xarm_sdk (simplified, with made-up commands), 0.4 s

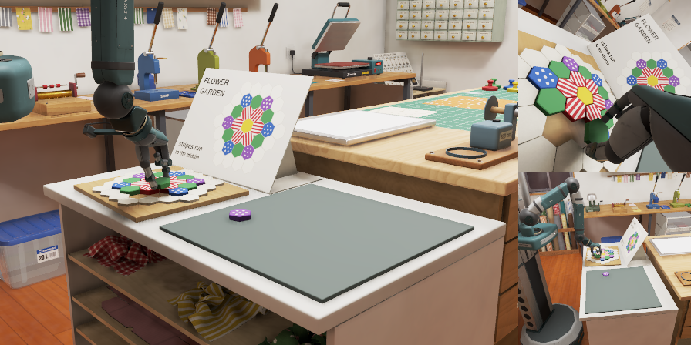R 403 280 59, 16 -1 -99, 69 71 11, 24, tips 15 19 125, 15 73 126, 7 44 64. Base. Camera 137 -961 399, 36 90 -25, 92 -38 -1
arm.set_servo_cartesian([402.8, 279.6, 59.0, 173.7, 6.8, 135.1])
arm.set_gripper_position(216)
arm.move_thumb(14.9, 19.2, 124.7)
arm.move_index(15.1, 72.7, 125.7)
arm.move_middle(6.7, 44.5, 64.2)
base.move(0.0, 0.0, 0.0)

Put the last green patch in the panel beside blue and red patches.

arm.set_servo_cartesian([399.0, 290.3, 54.1, 173.6, 6.7, 136.1])
arm.set_gripper_position(80)
arm.move_thumb(16.0, 27.4, 123.7)
arm.move_index(16.0, 64.6, 124.5)
arm.move_middle(6.7, 44.5, 64.1)
base.move(0.1, 0.0, 0.0)
